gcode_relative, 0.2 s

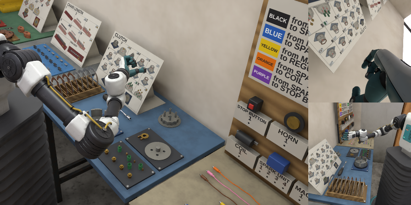R 498 -373 1157, 88 -47 3, 47 88 -9, 29, tips 16 16 107, 16 77 108, 6 43 75, -10 40 66, -22 39 60. Base. Camera -671 -935 1852, 76 32 -57, 43 -90 7

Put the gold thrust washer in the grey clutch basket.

G91 G1 X-2.1 Y-18.8 Z-15.4 A9.1 B3.4 C-4.4 S28.7
